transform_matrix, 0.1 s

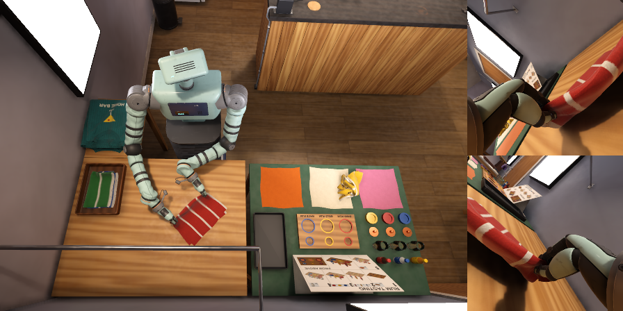R 587 -101 71, 36 33 -87, 64 59 49, 0, tips 13 30 105, 20 39 105, 5 39 105. L 447 56 69, 37 34 -87, -65 -58 -50, 0, tips 14 -28 104, 18 -40 105, 6 -38 106. Base. Camera 769 144 1495, -37 6 -93, 4 100 4
right matrix: -0.673 0.644 0.364 0.587 0.739 0.589 0.327 -0.101 -0.004 0.489 -0.872 0.071; gripper: 0.000; thumb: 0.013 0.030 0.105; index: 0.020 0.039 0.105; middle: 0.005 0.039 0.105
left matrix: 0.669 -0.647 0.365 0.447 -0.743 -0.579 0.335 0.056 -0.006 -0.496 -0.868 0.069; gripper: 0.000; thumb: 0.014 -0.028 0.104; index: 0.018 -0.040 0.105; middle: 0.006 -0.038 0.106
base: 0.000 0.000 0.000

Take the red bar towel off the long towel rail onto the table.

right matrix: -0.673 0.648 0.356 0.576 0.739 0.591 0.323 -0.111 -0.001 0.481 -0.877 0.054; thumb: 0.015 0.047 0.098; index: 0.016 0.029 0.100; middle: 0.004 0.034 0.102
left matrix: 0.669 -0.655 0.352 0.435 -0.743 -0.583 0.328 0.046 -0.010 -0.481 -0.877 0.053; thumb: 0.014 -0.044 0.099; index: 0.016 -0.028 0.099; middle: 0.005 -0.032 0.102
